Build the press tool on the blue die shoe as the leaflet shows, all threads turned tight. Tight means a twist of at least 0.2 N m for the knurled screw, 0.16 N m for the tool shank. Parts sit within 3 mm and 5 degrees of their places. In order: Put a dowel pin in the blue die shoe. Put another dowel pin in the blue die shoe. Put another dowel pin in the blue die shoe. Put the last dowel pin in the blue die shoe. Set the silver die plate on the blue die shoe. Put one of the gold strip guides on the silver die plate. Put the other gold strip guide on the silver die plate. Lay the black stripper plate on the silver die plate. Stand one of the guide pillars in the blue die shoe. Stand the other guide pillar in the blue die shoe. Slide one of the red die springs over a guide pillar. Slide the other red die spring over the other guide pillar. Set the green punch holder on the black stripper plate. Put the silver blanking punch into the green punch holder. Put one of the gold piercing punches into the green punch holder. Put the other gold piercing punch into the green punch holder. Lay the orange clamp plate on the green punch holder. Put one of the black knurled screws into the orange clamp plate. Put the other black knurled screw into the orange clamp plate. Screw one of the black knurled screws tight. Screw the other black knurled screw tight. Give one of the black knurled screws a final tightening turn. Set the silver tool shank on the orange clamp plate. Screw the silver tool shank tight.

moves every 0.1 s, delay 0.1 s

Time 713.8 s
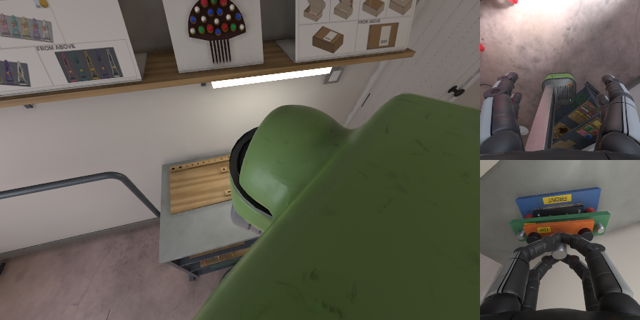C552 R562671411506596528402500520000t519496645i518506646m482505646r482495647e532627323 L425649106500600500418500557126t518574647i518426647m482426647r482574647e456611172 E440552

hold
R500498499500510500500
R500499500500521500500
R499499500501525499500
R500498499501525499500t499520488i500465477m500467478r500535476
R500498500500525500500t499519489i500467479m500468479r500534477
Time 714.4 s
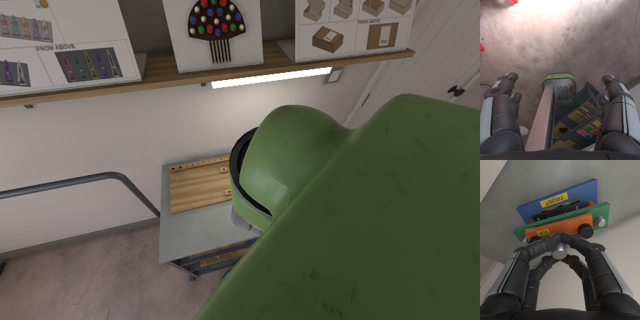C552 R562671411512596526410500543000t519496645i518505646m482505646r482495647e530627324 L425649106500600500418500557126t518574647i518426647m482426647r482574647e455611172 E440552

R500499500500525500500t500516491i500470482m500471483r500531481
R500499499501524499500t500515492i500472483m500473484r500529482
R500498499501524499500t500516490i500470481m500471482r500531480
R500499499500525500500t499515491i500472483m500473483r500530482
R500499500500525500500t499518489i500468480m500470480r500533478
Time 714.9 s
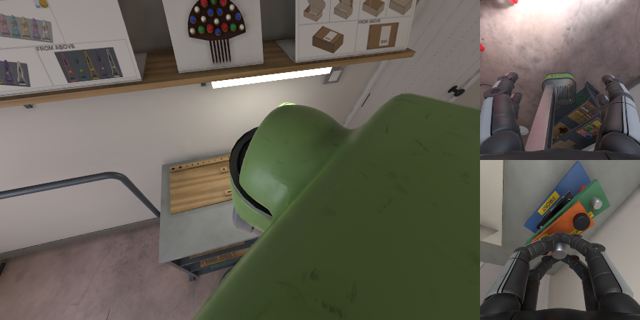C552 R562671411522596519435500576000t519496645i518506647m482505647r482495647e527625327 L425649106500600500418500557126t518574647i518426647m482426647r482574647e455611172 E440552

R500499500500525499500t499520488i500465477m500466477r500536475
R500498499500525499500t500523486i500463474m500464474r500538472
R500498499500525500500
R500498500501525500500
R500498500501525499500r500536473
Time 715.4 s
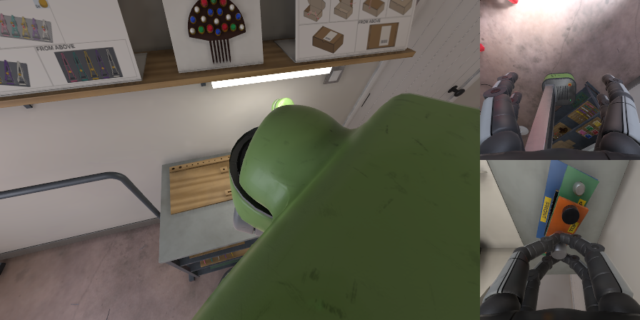C552 R562671411528596505480501598000t519495645i518504646m482505646r482496647e527620333 L425649106500600500418500557126t518574647i518426647m482426647r482574647e455611172 E440552

R500499500500525499500
R500498500500525499500
R500498499500525499500
R500498500501525499500
R500498500501524499500
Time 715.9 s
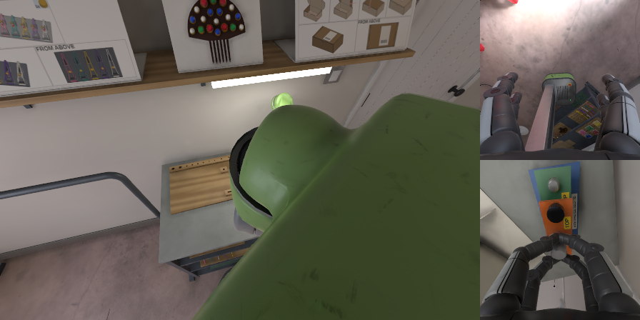C552 R562671411527596492525501597000t519494646i518503646m482506647r482496647e528613341 L425649106500600500418500557126t518574647i518426647m482426647r482574647e455611172 E440552

R500498499500515498500m500463474
R500498498500506498500
hold
hold
R500498499500511498500
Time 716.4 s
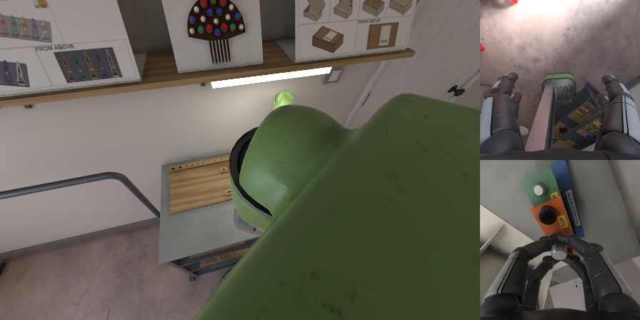C552 R562671411524596487546501589000t519493646i518502645m482506647r482497647e529609344 L425649106500600500418500557126t518574647i518426647m482426647r482574647e455611171 E440552

R500498500500520498500
R500497500500524498500i500467476r500536473
R500497500500523498500r500535473
R501497499500515499500t500526484
R501497499500506499500
